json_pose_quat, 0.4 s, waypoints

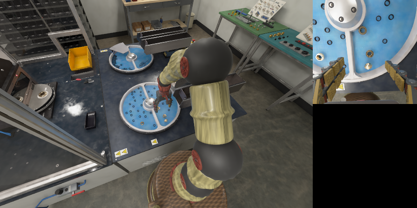R 511 -51 138, -1 0 -100, 0 -100 0, 95. Base. Camera 46 167 898, 55 -19 -81, -33 -94 0
{"arm": {"position": [0.511, -0.051, 0.138], "rotation": [0.001, 1.000, -0.001, -0.006], "gripper": 0.095}, "base": [0.000, 0.000, 0.000]}

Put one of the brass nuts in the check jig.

{"arm": {"position": [0.504, -0.070, 0.050], "rotation": [0.002, 1.000, 0.001, -0.003], "gripper": 0.045}}
